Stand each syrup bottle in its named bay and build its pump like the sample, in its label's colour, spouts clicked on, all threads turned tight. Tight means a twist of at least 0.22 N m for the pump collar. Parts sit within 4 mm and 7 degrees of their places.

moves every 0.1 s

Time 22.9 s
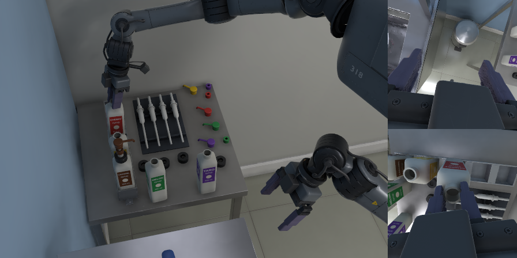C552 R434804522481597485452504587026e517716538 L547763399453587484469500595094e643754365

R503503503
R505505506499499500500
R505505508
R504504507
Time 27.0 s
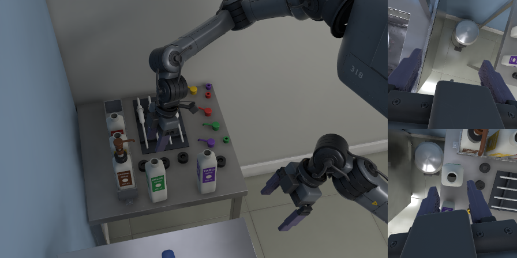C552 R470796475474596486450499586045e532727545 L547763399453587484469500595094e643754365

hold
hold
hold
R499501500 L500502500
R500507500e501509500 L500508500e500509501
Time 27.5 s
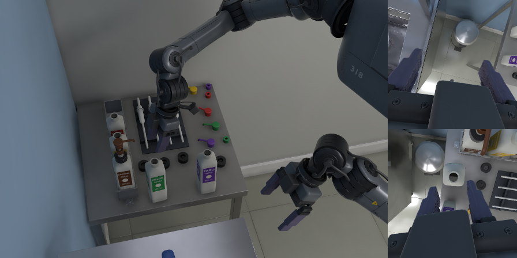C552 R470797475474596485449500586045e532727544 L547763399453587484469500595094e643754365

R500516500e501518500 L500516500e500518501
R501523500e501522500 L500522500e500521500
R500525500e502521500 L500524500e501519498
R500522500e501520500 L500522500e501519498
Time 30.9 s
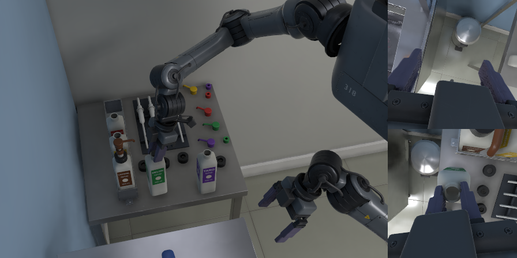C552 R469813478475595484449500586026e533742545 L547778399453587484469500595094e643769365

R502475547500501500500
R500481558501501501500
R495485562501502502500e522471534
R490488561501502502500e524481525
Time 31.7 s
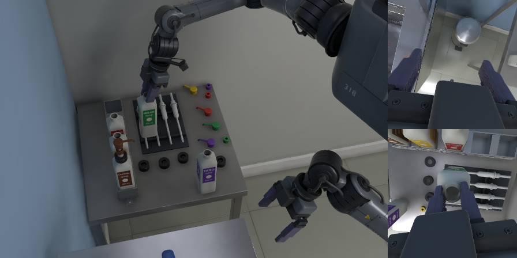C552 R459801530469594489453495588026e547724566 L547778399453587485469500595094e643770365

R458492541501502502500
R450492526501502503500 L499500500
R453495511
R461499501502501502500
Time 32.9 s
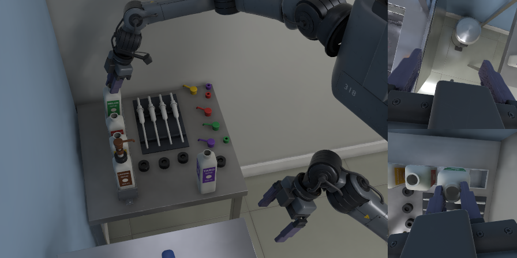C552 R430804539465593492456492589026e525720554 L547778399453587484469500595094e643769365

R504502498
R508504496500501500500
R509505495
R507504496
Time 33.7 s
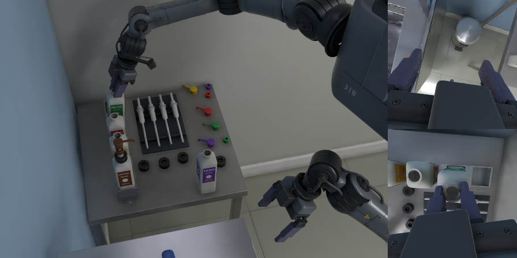C552 R433807538464593492456491589026e527721556 L547778399453587484469500595094e643769365

hold
R496507503498500496500
R491513507496500494500
R489518507496500493500
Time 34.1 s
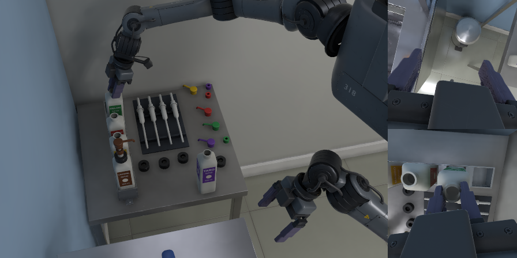C552 R430811540470595488456497590026e523723551 L547778399453587484469500595094e643769365

R491520505497500494500
R494518502
R497515501500500499500
R500511501
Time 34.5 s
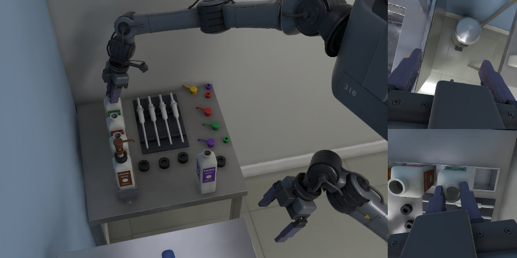C552 R428819541474596486456501590026e514726539 L547778399453587484469500595094e643769365

R500505500500500500519
R500502501
hold
hold
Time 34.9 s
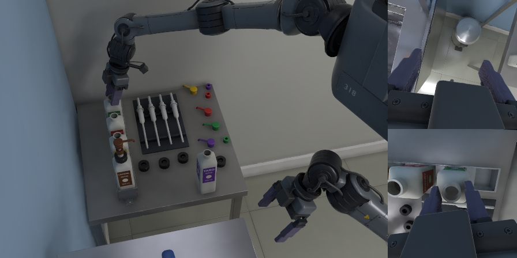C552 R428819541474596486456501590045e514727538 L547778399453587484469500595094e643769365

hold
hold
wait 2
R501497501
R505492501
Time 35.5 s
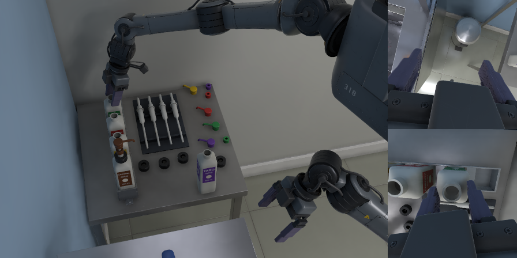C552 R428819541474596486456501590045e514727539 L547778399453587484469500595094e643769365

R512486500
R520482497500501500500
R527486490e527485538
R531493482500501500500e525483533
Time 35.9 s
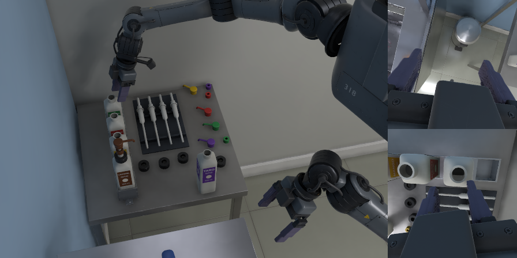C552 R436813539473596487457500590045e524723553 L547778400453587485469500595094e643770365

R535496477499502500500e521483527
R537497475499503499500e521485522
R539499474499503499500
R542500471499504500500
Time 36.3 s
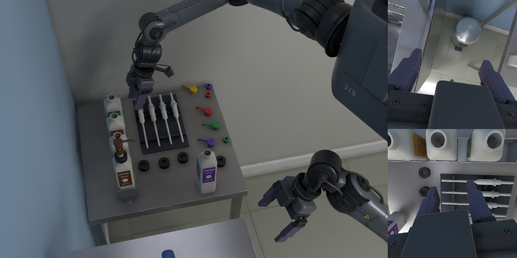C552 R450811530473596488460501592045e534717563 L547778400453587485469500595094e643770365

R548499468500505500500
R551498465500505499500
R551498464500505499500
R551498464500506500500e520510504
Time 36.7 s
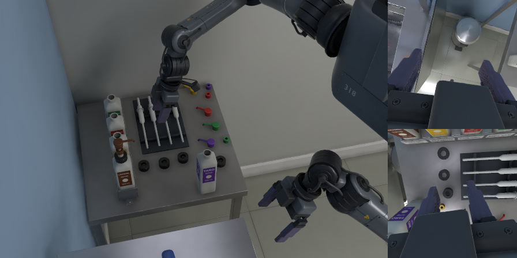C552 R473810513473596490468501595045e545721567 L547778399453587484469500595094e643770365

R552499463499506500500e515509502
R551500463499505500500
R550500462500505500500
R548500462500504500500
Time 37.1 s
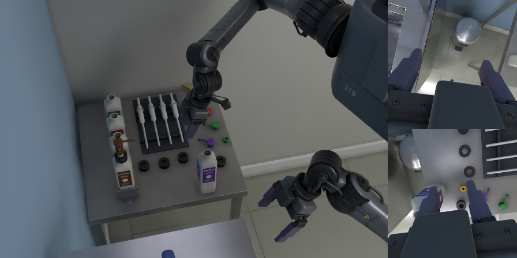C552 R496810496471595492477501597045e550726567 L547778400453587484469500595094e642770365

R544503464
R536505471
R524504480501500499500
R513503489
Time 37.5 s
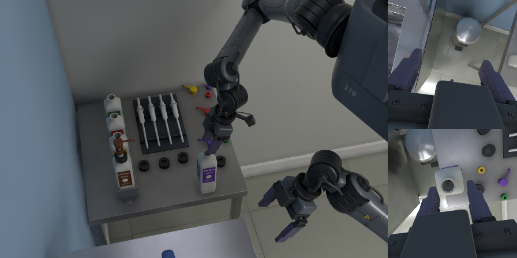C552 R511811483471596494478500598045e550735561 L547778399453587484469500595094e642770365

hold
hold
R500500501
hold
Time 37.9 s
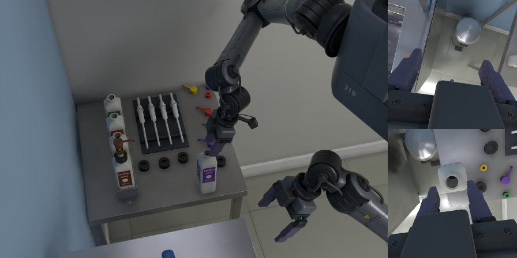C552 R512811482471596494478500598045e550737560 L547778399453587484469500595094e642770365

R499504500
R496512500
R495518499
R494519498
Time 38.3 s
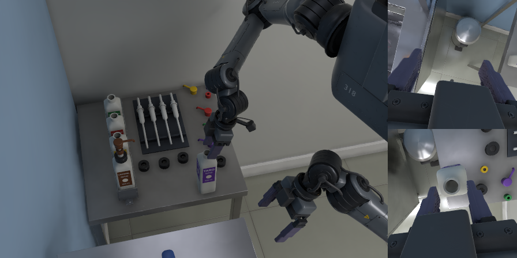C552 R511816482472596494478500598045e552738560 L547778399453587484469500595094e642770365

R495515499
R497507500499500501500
R500502500
hold
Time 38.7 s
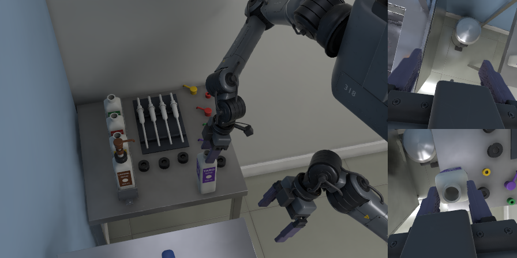C552 R510820482471595493478500598045e553738560 L547778400453587485469500595094e642770365

R500499499500500500460
R500499500500500500460
R500500500500500500460
R500500500500500500460
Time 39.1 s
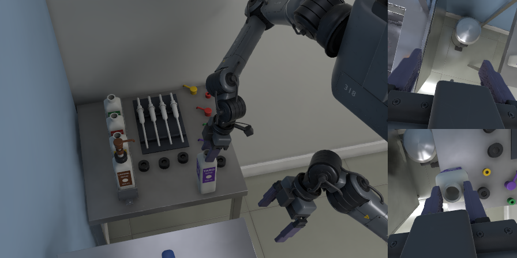C552 R510820482471595493478500598028e553739560 L547778399453587484469500595094e643770365

R500500500500500500471
hold
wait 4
R499495500
R498488502
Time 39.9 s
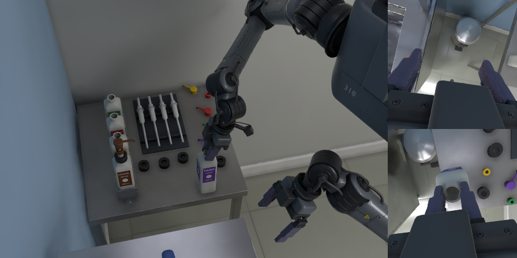C552 R510819482471595493478500598027e553738560 L547778399453587484469500595094e642770365

R493475507
R486465516
R474463529501500500500
R464467540
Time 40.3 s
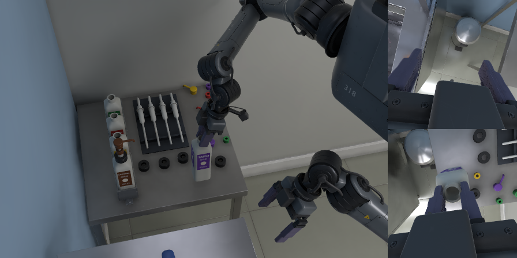C552 R503806489471595493478500598027e548729564 L547778399453587484469500595094e643770365

R460472545501500501500
R458476546501500502500
R457477547501500503500
R456476547502500503500
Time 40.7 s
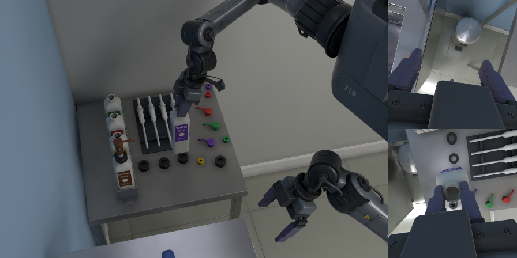C552 R485795509469595494478499598027e554722570 L547778399453587485469500595094e643770365

R457477548
R457477547501500502500e496491502
R457477547501500503500
R457477546
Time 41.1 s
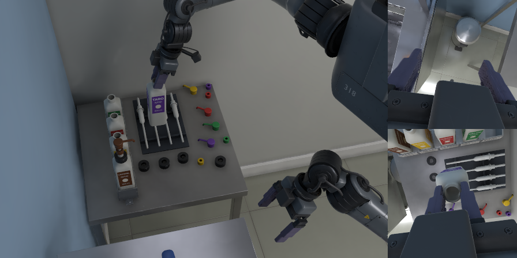C552 R467784531467594495478497597027e553718571 L547778399453587485469500595094e643770365

R456477544502501502500
R453476543
R453476540502500502500
R452477535e469472492
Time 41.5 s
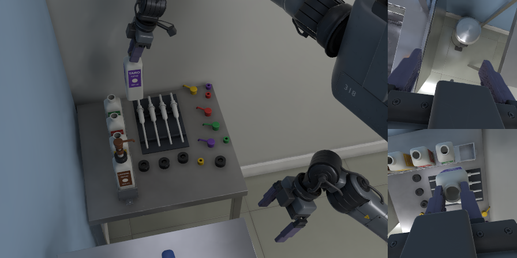C552 R447774550465594497478495597027e542711569 L547778399453587485469500595094e643770365

R451479527501500502500e464465488
R453480520
R464488513501501501500
R477496508
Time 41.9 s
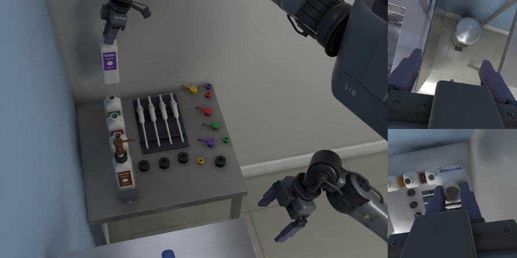C552 R428766560463593498478494597027e526696563 L547778399453587484469500595094e643769365

R490501504
R497501501
hold
R500500500
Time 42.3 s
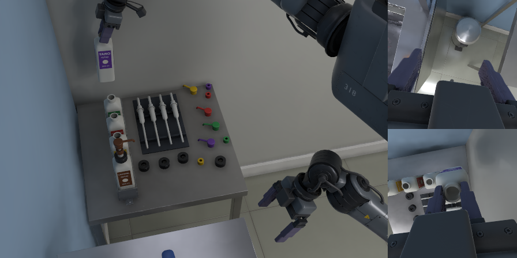C552 R425766561463593498479493597027e524693561 L547778399453587484469500595094e643769365

hold
R500503500e501504501 L500503500e500504500
R500509500e501510501 L500509500e500510500
R500516500e501517500 L500516500e500517500
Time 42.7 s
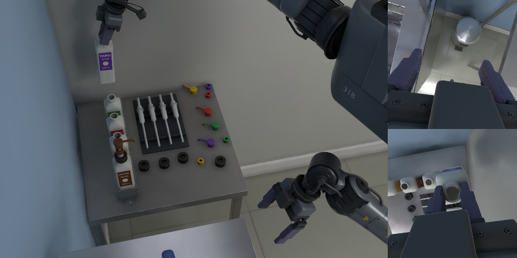C552 R425768561463593498479493597027e524695561 L547780399453587485469500595094e643771365

R500521500e500520500 L500521500e500520499
R500525500e500521500 L500525500e502520498
R500524500e500520500 L500525500e502519498
R500521500e500520500 L500522500e501519499
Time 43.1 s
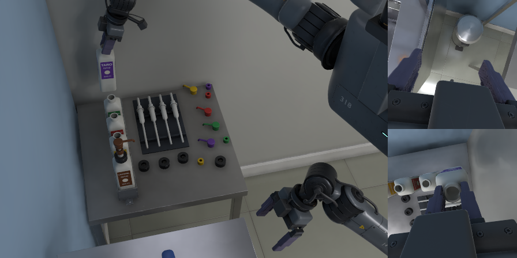C552 R425780561463593498479493597027e524704561 L547792399453587484469500595094e643780364

R500518500e501520500 L500518500e500520500
R499518500e501520500 L500518500e500520501
R500520500e500520500 L500519500e500520500
R500519500e501520501 L500520500e500520500
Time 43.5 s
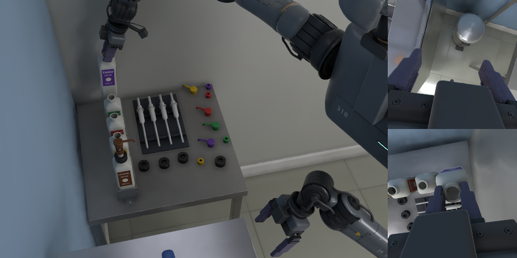C552 R425789561463593498479493597027e524713561 L547800399453587484469500595094e643789364

R500519500e501520501 L500519500e500520500
R500520500e500520500 L500520500e500520500
R500520500e500520500 L500520500e500520500
R500519500e501520501 L500520500e500520500
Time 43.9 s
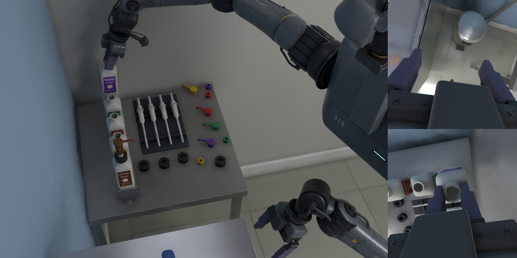C552 R425797561463593498479493597027e524722561 L547809399453587484469500595094e643798364

R500518500e501520501 L500519500e499520501
R500516500e501520501 L500516500e498521502
R499511500e501517500 L500511500e497518502
Le498509501
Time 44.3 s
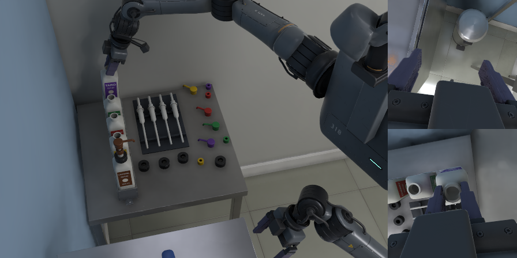C552 R425804561463593498479493597027e524730561 L547816399453587484469500595094e643807365

hold
R500500500
hold
hold
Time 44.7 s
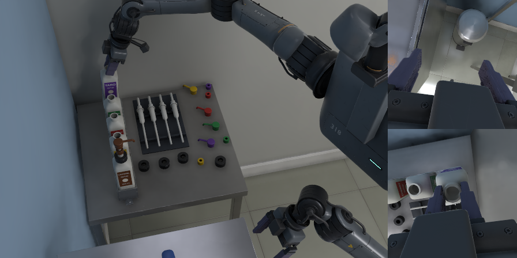C552 R425803561463593498479493597027e524731561 L547815399453587484469500595094e642807365

R504503498
R507506496
R509506495
R507504495
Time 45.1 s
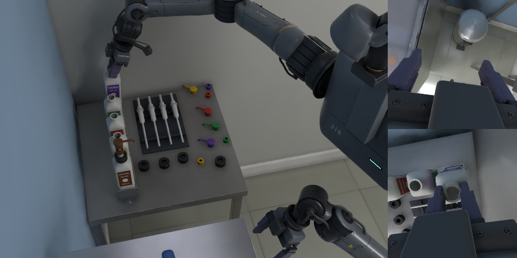C552 R428805559462593499479493597027e526733563 L547815399453587484469500595094e642807365

R503505498
R501506500
hold
hold
hold
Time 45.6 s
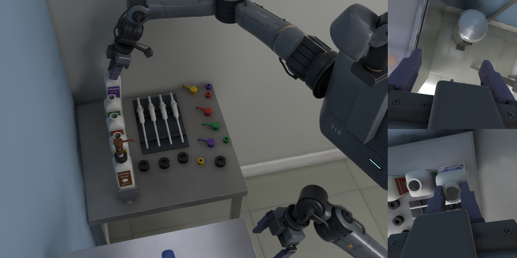C552 R428807559462593499479493597027e527735563 L547815399453587484469500595094e642807365

R496508502498499496500
R491515505497500494500
R488516506497501494500
R489518506498500495500
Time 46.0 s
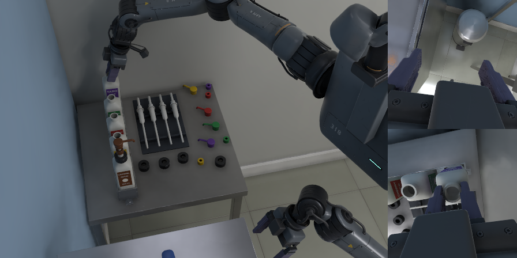C552 R425812561468595495478498598027e518726556 L547815399453587484469500595094e642807365

R494518504499499497500e481488481
R498516502e491494491
R500510501500500500500
R500506501500500500519
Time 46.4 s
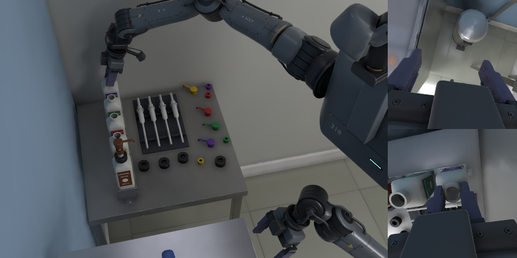C552 R423819562471596493478500597027e513723550 L547815399453587484469500595094e643807365

hold
hold
hold
hold
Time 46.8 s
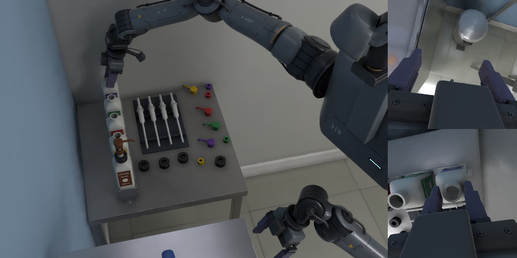C552 R423819562471596493478500597044e512723550 L547815399453587484469500595094e643807365

hold
hold
hold
R502497500500501500500
R505493501500502500500
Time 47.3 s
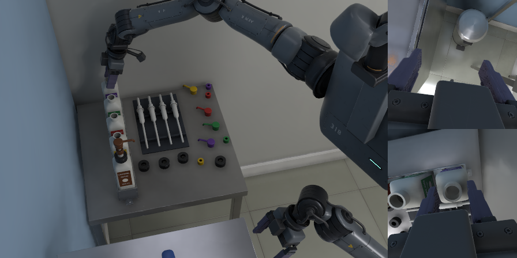C552 R423819562471596493478500597046e513723551 L547815399453587484469500595094e643807365

R513492503499504500500
R520495502498508500500
R526506499497514499500
R530517496497521499494
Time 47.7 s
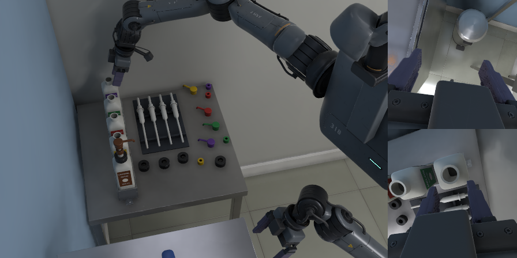C552 R430817563470595494488502599046e523731560 L547815400453587485469500595094e643807365

R536524498496529500500
R541526504496535501483
R547528511496540502500
R552529515495544504496
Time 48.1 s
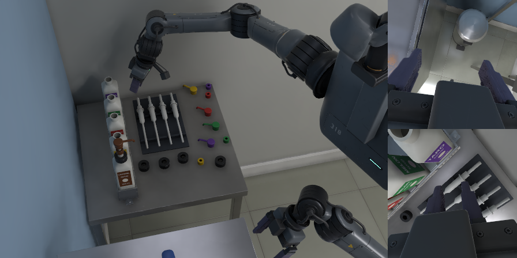C552 R449828563469595504541509591029e544756567 L547815399453587485469500595094e643807365

R554532519494547506500
R552535523494547508500e560538496
R546537525494543508500e555531491
R540536526494537508500e549527487
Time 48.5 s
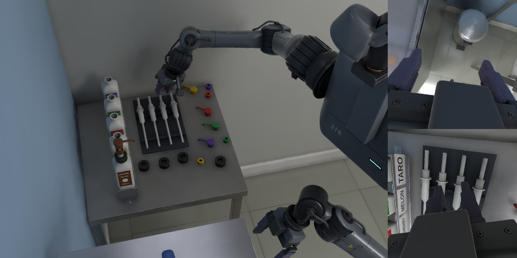C552 R472843573466592519588523543028e570774565 L547815399453587485469500595094e643807365

R529529521496525506500e536518489
R518521514498511503500
R508511508
hold
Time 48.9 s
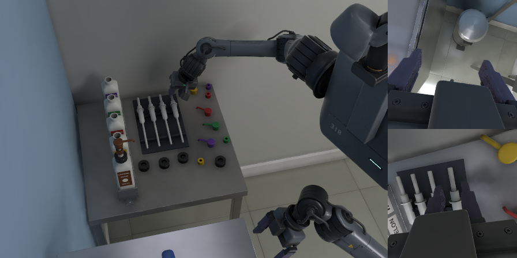C552 R481853579466591523593530520028e580779562 L547815399453587485469500595094e643807365

hold
R500500499500500500500 L500500500
hold
R499500500e500503497
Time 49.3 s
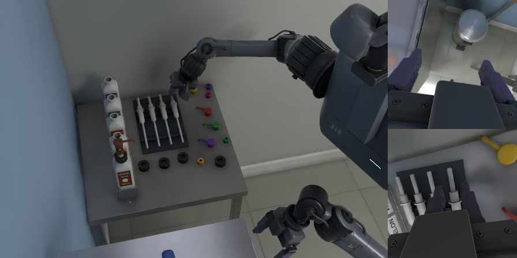C552 R481853579466591523593530520028e581779562 L547815399453587484469500595094e642807365

Re502517486
Re503529475
Re501533468
Re498531466
